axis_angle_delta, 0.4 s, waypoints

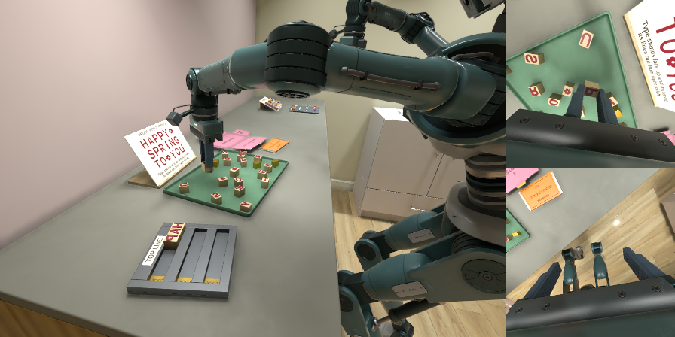R 394 -136 277, 0 0 -100, 0 -100 0, 110. L 538 398 66, 1 0 -100, 95 -31 1, 23. Base. Camera 60 784 338, 57 -70 -43, -77 -64 3

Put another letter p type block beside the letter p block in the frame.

right position: 0.0 0.0 0.0
left position: -4.5 6.4 0.6; rotation: 0.01 0.01 -1.00 33.2; gripper: 1.2
base: 0.0 0.0 0.0
